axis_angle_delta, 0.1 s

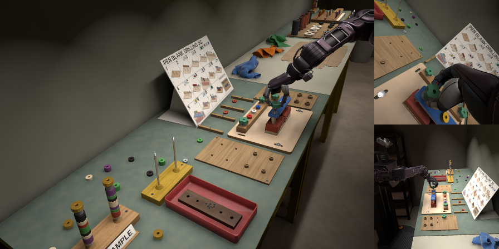R 478 35 121, 0 -1 -100, 88 48 -1, 26, tips 13 19 104, 20 58 105, 6 58 105, -8 35 48, -18 34 43. Base. Camera -28 862 588, 67 -55 -51, -65 -76 -5

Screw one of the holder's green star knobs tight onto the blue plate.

position: 0.0 0.1 -0.3; rotation: -0.02 1.00 0.05 0.3; gripper: 1.2; thumb: 0.1 1.5 -0.4; index: -0.1 -0.8 -0.2; middle: 0.0 -0.8 -0.3; ring: 0.0 0.0 0.1; little: 0.0 0.0 0.0
base: 0.0 0.0 0.0
